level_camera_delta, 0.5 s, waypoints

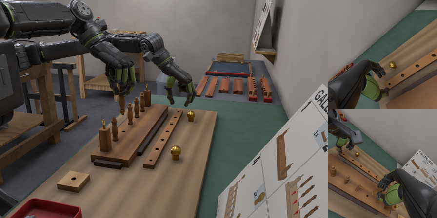R -118 219 717, 0 100 0, 97 0 -26, 9, tips 16 34 124, 23 59 125, 6 57 125, -10 41 60, -22 40 55. L 57 314 903, 0 100 0, -97 0 26, 36, tips 15 -21 124, 24 -72 125, 7 -73 125, -10 -40 66, -21 -39 60. Base. Camera 1243, 0 36 93, 100 0 0

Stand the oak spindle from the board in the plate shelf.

R500529499501500500491t500505499i499497499m500497499r500500500l500500500 L500500499500500500501t500500500i500500500m500500500r500500500l500500500 B500500500
